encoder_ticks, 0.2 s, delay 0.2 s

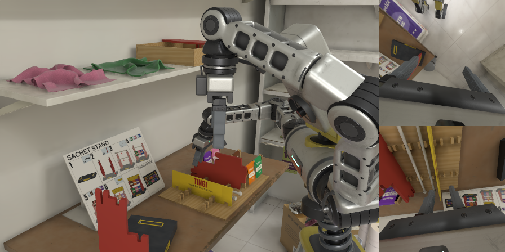R joints 78 93 -80 112 79 -76 45, 382 -468 178, 24 -11 -96, 41 91 0, 36. L joints -14 146 51 84 -35 111 -141, 339 219 542, 0 0 -100, 0 100 0, 110. Torso joints 455. Base. Camera 374 902 774, 3 -95 -31, -100 -4 1
2933,3110,1136,3326,2947,1178,2559,36,1883,3712,2633,2998,1655,3308,440,110,455,0,0,2048

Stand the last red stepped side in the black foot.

2931,3179,1183,3145,3106,986,2339,36,1883,3713,2633,2998,1655,3308,439,110,455,0,0,2048
